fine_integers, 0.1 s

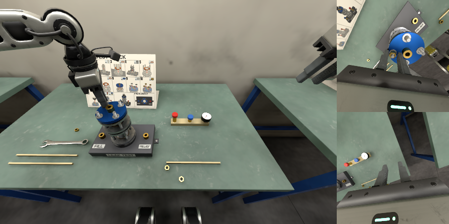R 401 -390 1124, 25 -5 -97, -20 -98 0, 29. L 420 224 1026, 0 0 -100, -90 -44 0, 24. Base. Head 0 46. Camera 121 0 1280, 70 0 -72, 0 -100 0
40098,-39014,112444,30731,-3079,4021,2885,41987,22368,102573,26602,-16646,-47,2442,0,0,0,-14,8002

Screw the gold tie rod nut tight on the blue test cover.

40118,-38990,112479,30731,-3074,4029,2885,41986,22371,102573,29660,-10233,-34,2442,-1,1,2,-4,8002
